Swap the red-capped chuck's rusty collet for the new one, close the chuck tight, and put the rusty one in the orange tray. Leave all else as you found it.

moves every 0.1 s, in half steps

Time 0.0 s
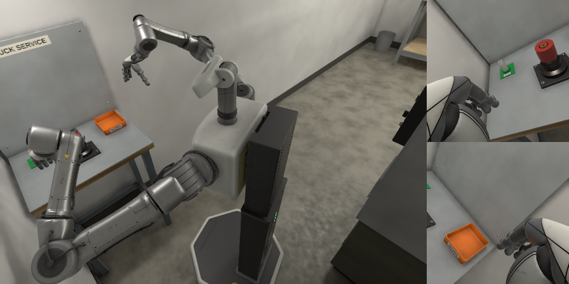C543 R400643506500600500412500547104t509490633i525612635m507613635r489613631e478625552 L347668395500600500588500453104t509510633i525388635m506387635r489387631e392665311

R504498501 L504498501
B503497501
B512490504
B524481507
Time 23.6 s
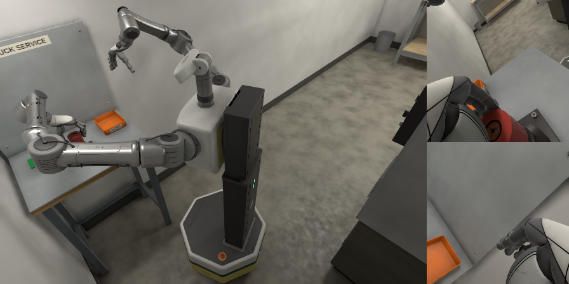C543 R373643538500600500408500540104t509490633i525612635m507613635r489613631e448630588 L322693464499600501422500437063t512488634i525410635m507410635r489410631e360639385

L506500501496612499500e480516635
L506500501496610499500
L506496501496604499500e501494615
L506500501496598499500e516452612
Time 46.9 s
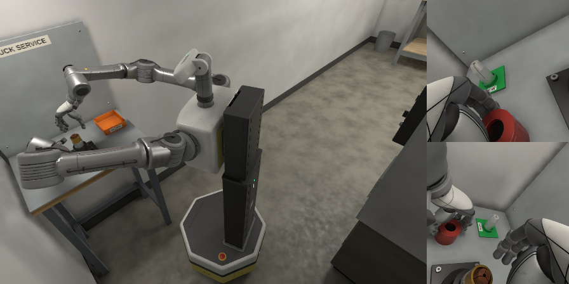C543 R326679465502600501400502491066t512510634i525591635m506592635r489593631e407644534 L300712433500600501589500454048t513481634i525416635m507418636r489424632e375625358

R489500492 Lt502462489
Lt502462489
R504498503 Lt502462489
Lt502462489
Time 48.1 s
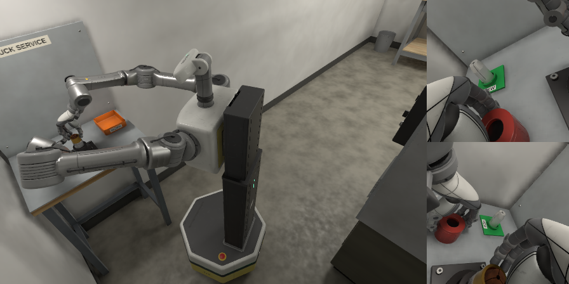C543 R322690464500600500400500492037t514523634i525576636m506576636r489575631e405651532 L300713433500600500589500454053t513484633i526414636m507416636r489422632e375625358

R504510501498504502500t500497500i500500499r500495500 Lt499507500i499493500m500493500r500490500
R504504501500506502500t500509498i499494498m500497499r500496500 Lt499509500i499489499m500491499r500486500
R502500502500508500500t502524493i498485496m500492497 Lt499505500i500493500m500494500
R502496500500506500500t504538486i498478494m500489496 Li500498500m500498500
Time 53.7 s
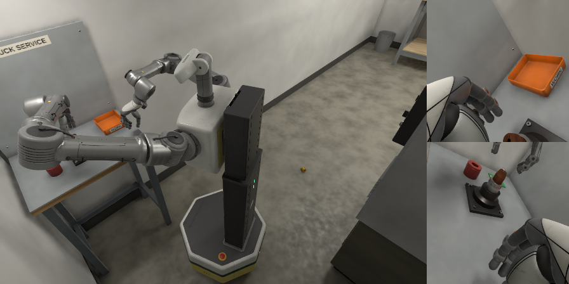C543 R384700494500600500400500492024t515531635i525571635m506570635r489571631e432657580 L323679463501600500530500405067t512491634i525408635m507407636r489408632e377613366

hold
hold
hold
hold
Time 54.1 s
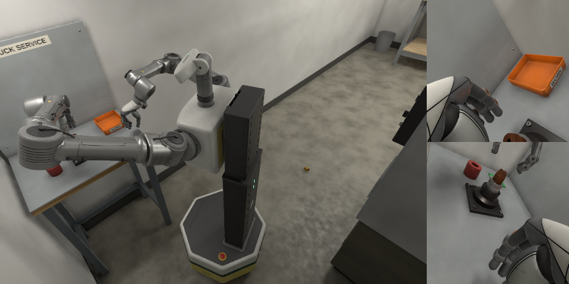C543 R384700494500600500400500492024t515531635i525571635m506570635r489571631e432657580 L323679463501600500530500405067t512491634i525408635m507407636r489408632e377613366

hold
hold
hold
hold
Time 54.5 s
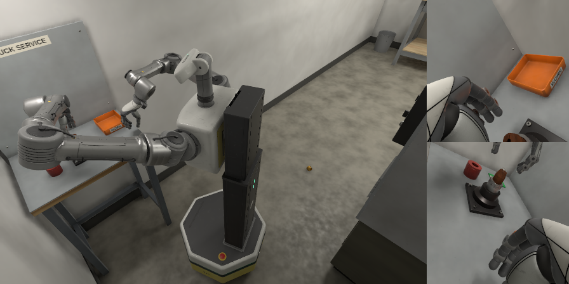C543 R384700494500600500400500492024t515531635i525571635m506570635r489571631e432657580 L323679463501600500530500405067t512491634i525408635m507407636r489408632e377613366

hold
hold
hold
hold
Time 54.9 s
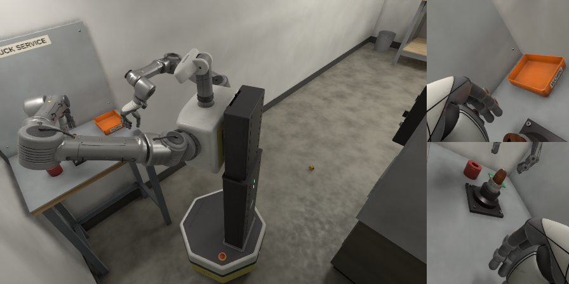C543 R384700494500600500400500492024t515531635i525571635m506570635r489571631e432657580 L323679463501600500530500405067t512491634i525408635m507407636r489408632e377613366

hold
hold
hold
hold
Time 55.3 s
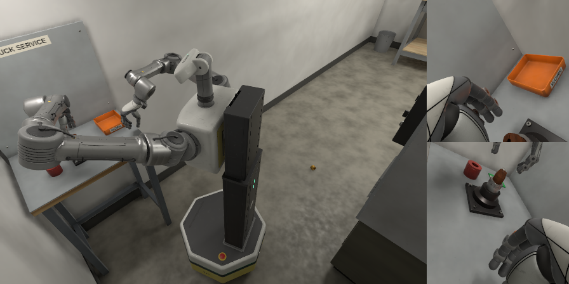C543 R384700494500600500400500492024t515531635i525571635m506570635r489571631e432657580 L323679463501600500530500405067t512491634i525408635m507407636r489408632e377613366

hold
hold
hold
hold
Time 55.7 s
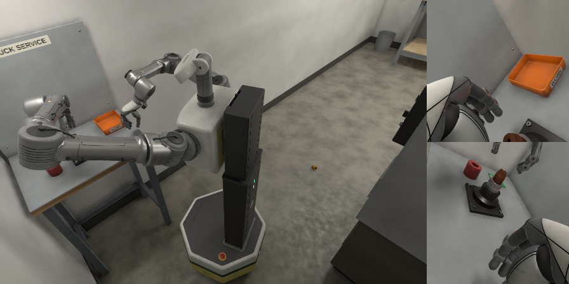C543 R384700494500600500400500492024t515531635i525571635m506570635r489571631e432657580 L323679463501600500530500405067t512491634i525408635m507407636r489408632e377613366

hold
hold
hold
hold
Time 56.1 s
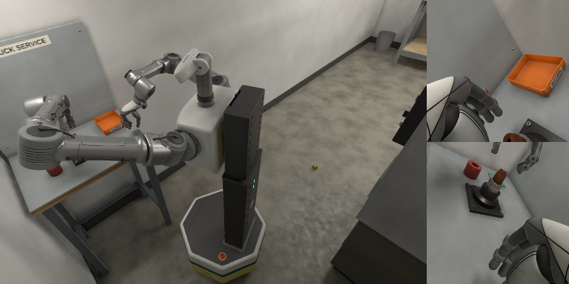C543 R384700494500600500400500492024t515531635i525571635m506570635r489571631e432657580 L323679463501600500530500405067t512491634i525408635m507407636r489408632e377613366

hold
hold
R505498505
R516496527500502500500t500497499i500503500m500504500r500503500
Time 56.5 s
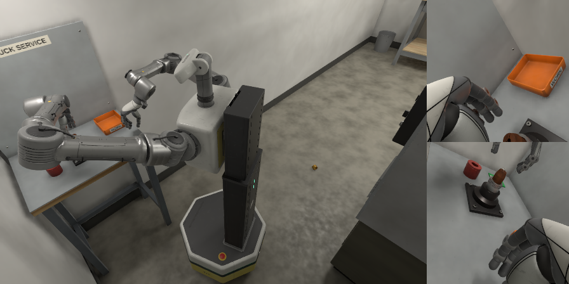C543 R385700495500600500400500492024t515531635i525571635m506570635r489571631e432657581 L323679463501600500530500405067t512491634i525408635m507407636r489408632e377613366

R531492553500508500500t499494499i500507500m500507500r500507500
R548488586500528500500t498491499i500510500m500510500r500510500
R563484610500552500500t498489500i500511500m500511500r500511500e578484558 L504496503
R569484619500566500500t498488500i500511500m500511500r500511500e581480552
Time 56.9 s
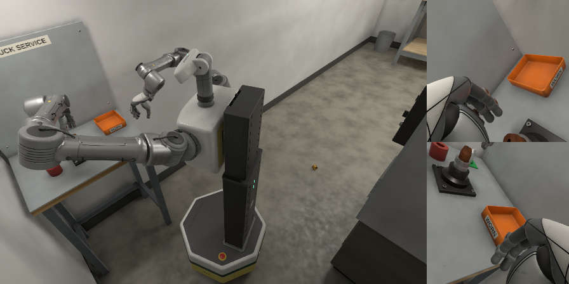C543 R395697514499600499402499518046t514520634i525582635m506582635r489583631e445654591 L323679463501600500530500405067t512491634i525408635m507407636r489408632e377613366

R569484621500572500500t498488500i500511500m500511500r500511500e582480546
R569484623500574498500t498490500i500510500m500510500r500510500e587464539
R569484623502574498500e594444534
R573484622502574498500e601432525
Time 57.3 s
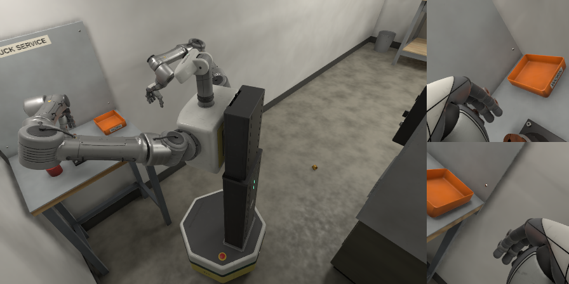C543 R409695540499600499424499565068t512509634i525593635m506593635r489594631e465646601 L323679463501600500530500405067t512491634i525408635m507407636r489408632e377613366

R577484621502576498500e605434517
R582484617503576496500e603448513
R584484614500576498500e602468507
R591488610500574498500
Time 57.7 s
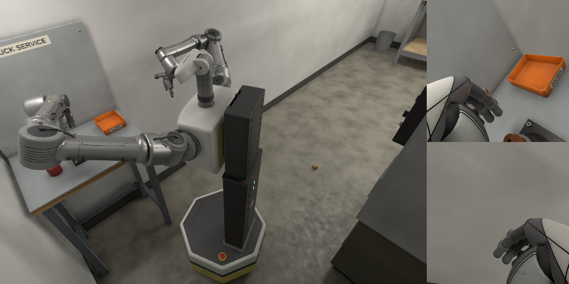C543 R425692565499600499469500595069t512508634i525594635m506594635r489594631e489635604 L323679463501600500530500405067t512491634i525408635m507407636r489408632e377613366

R595490607502574498500
R600490602502576498500
R605490596501576496500
R610492591501576496500
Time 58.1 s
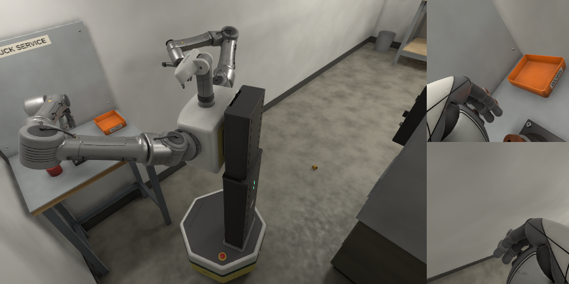C543 R447690586499600499523501597069t512508634i525594635m506594635r489594631e513633603 L324679463501600500530500405067t512491634i525408635m507407636r489408632e377613366

R612494587502574498500
R613494585502574498500
R615492586502574498500
R609494581500572498500
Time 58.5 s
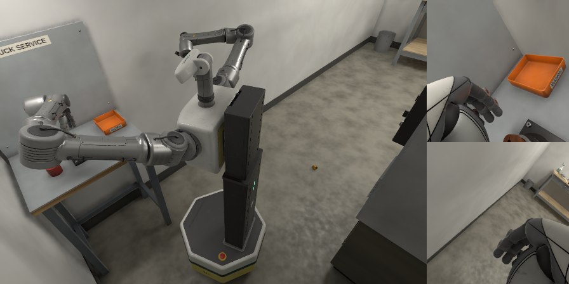C543 R470689605499600500570501572069t512508634i525594635m506594635r489594631e535629596 L324679463501600500530500405067t512491634i525408635m507407636r489408632e377613366

R600494573500566498500
R582496559502554498500
R559496541502538498500
R531496521502520498500
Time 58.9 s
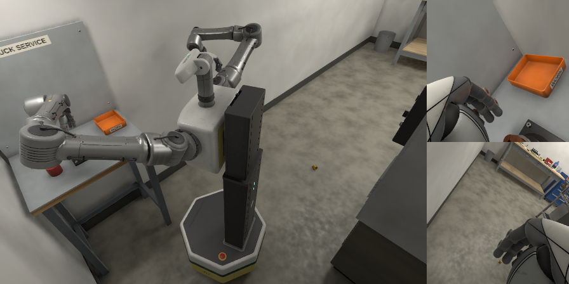C543 R485688616500600500590501544069t512508634i525594635m506594635r489594631e544626590 L324679463501600500530499405067t512491634i525408635m507407636r489408632e377614366

R511496506
hold
hold
hold
hold
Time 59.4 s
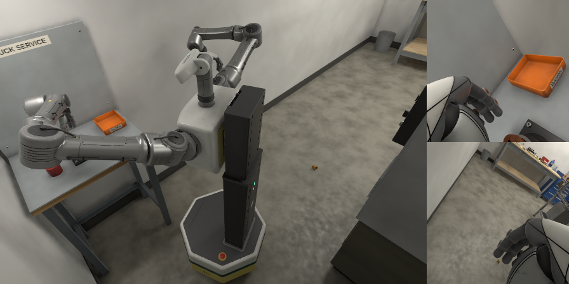C543 R485688617500600500590500543069t512508634i525594635m506594635r489594631e545626589 L324679463501600500530499405067t512491634i525408635m507407636r489408632e377613366

R499498496
hold
hold
hold
B499498500
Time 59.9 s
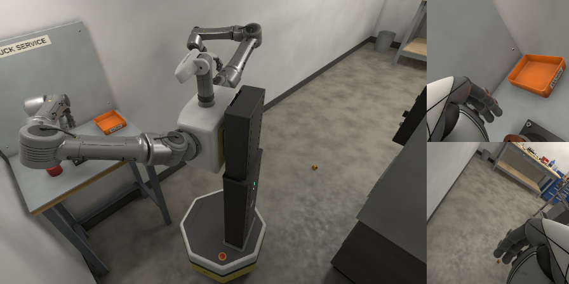C543 R485688617500600501590500543069t512508634i525594635m506594635r489594631e545626589 L324679463501600500530499405067t512491634i525408635m507407636r489408632e377613366

B496494500
B492488500
B487481500
B483475499
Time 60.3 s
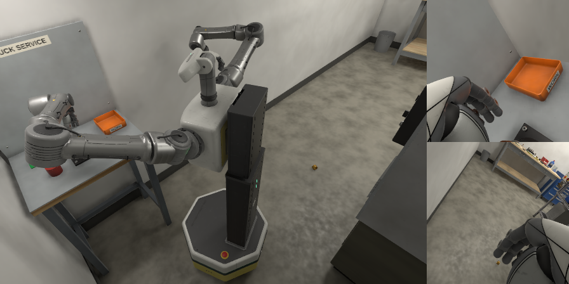C543 R489688619500600501590499543069t512508634i525594635m506594635r489594631e550626592 L328679466501600500530500405067t512491634i525408635m507407636r489408632e382613369

B479469499
B475463499
B471457500
B468453500
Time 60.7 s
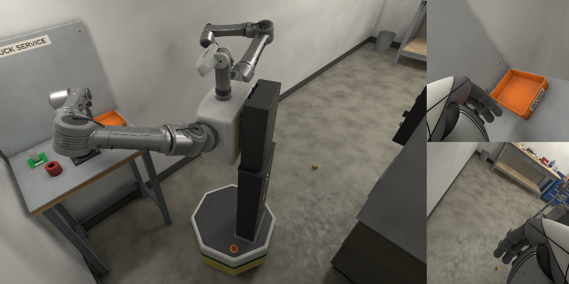C543 R506688629500600501590500543069t512508634i525594635m506594635r489594631e565626602 L344679476501600500530500405067t512491634i525408635m507407636r489408632e397613379

B465449499
B463446499
B461443499
B460441499
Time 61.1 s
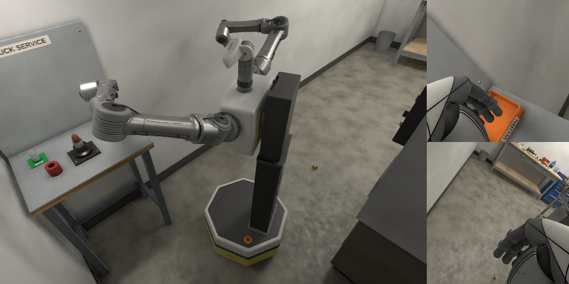C543 R529688644500600501591500543069t512508634i525594635m506594635r489594631e589626616 L367679491501600500530500405067t512491634i525408635m507407636r489408632e420613394

B459440499
B458440499
B459440498
B460440498
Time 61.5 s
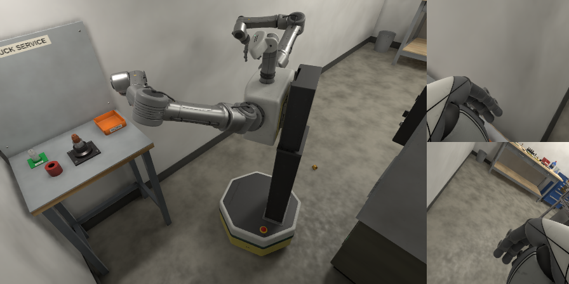C543 R557688660500600501591500542069t512508634i525594635m506594635r489594631e616626632 L394679508501600500530499404067t512491634i525408635m507407636r489408632e446613411

B461442499
B462445500
B464448499
B467451499
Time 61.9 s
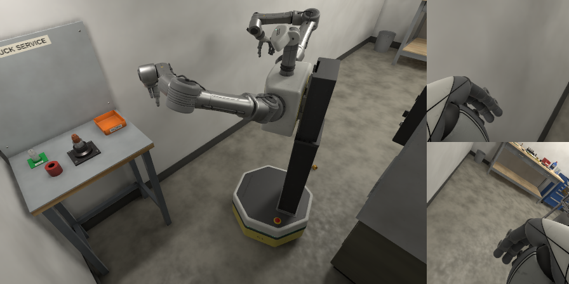C543 R581688675500600500591500542069t512508634i525594635m506594635r489594631e640626647 L418679524501600500529499404067t512491634i525408635m507407636r489408632e470614426

B470456499
B473461499
R499498496 B477466499
B481472500
